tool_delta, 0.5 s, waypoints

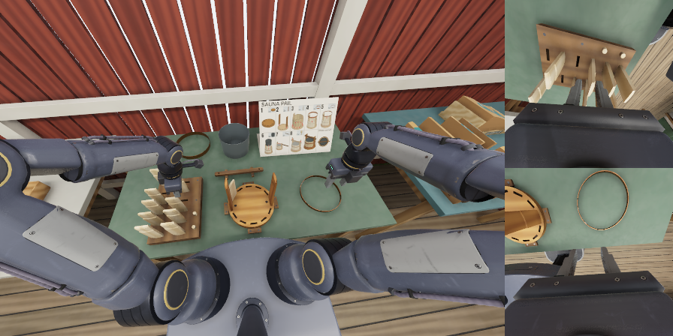R 290 512 294, 0 100 0, 99 0 13, 45. L -288 579 300, -20 98 -6, 27 0 -96, 26. Base. Camera 771, 0 82 57, 100 0 0

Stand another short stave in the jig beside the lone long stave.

R500500500500500500500 L465509512503500516500 B500500500
